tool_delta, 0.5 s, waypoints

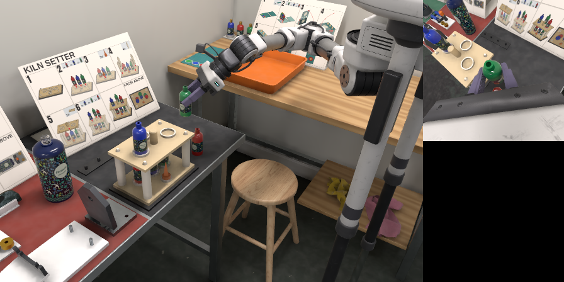R -63 568 1045, -74 65 -17, -22 0 98, 35. Camera 1564, 1 57 82, 100 -3 0

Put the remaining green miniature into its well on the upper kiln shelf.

R606431553487500511466
